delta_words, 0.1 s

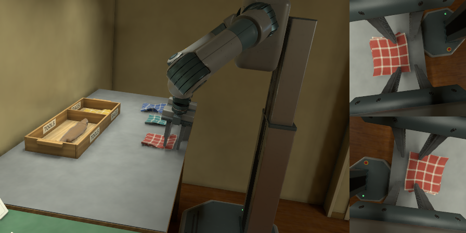R 60 582 1375, -13 99 -10, -98 -11 14, 46. L 47 582 1270, -9 99 14, 99 11 -13, 46. Base. Camera 604, 3 34 94, 99 -10 0

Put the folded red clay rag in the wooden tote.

R down 7 tipaway 0 L down 7 tipaway 0 B500500500
